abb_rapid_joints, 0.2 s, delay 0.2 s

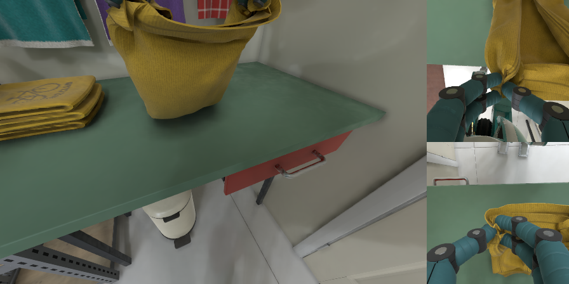R joints 94 55 -58 118 103 -100 -14, 361 -110 1064, 1 0 -100, -16 99 -1, 0, tips 0 -10 145, 12 5 146, -12 6 147. L joints 122 44 -89 111 -65 76 5, 347 6 1062, 0 -1 -100, 14 -99 1, 0, tips 0 13 145, 12 -3 147, -12 -2 146. Torso joints 482. Base. Head -15 42. Camera 189 -22 1044, 72 -19 -67, -26 -97 0
T_ROB_R: MoveAbsJ [93.6,55.2,-58.5,118.4,102.7,-100.1,-14.3], vmax, fine, tool0;
T_ROB_R: g_MoveTo 0.0;
T_ROB_R: Set_thumb [0.0,-10.1,144.8];
T_ROB_R: Set_index [11.5,4.9,145.5];
T_ROB_R: Set_middle [-11.5,5.7,146.9];
T_ROB_L: MoveAbsJ [122.0,43.5,-88.8,110.6,-64.9,76.0,5.4], vmax, fine, tool0;
T_ROB_L: g_MoveTo 0.0;
T_ROB_L: Set_thumb [0.0,13.3,145.3];
T_ROB_L: Set_index [11.5,-3.3,147.4];
T_ROB_L: Set_middle [-11.5,-2.5,145.8];
Set_torso [482.4];
Set_base [0.0,0.0,0.0];
Set_head [-15.0,42.0];

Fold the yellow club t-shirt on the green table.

T_ROB_R: MoveAbsJ [97.9,55.4,-59.4,115.1,105.8,-101.2,-16.1], vmax, fine, tool0;
T_ROB_R: Set_thumb [0.0,11.0,133.2];
T_ROB_R: Set_index [11.5,-10.0,137.9];
T_ROB_R: Set_middle [-11.5,-12.7,137.4];
T_ROB_L: MoveAbsJ [123.6,44.3,-87.2,107.6,-62.3,79.3,2.9], vmax, fine, tool0;
T_ROB_L: g_MoveTo 0.1;
T_ROB_L: Set_thumb [0.0,-9.6,133.8];
T_ROB_L: Set_index [11.5,16.4,136.6];
T_ROB_L: Set_middle [-11.5,13.0,137.3];
Set_base [0.2,-0.1,0.0];
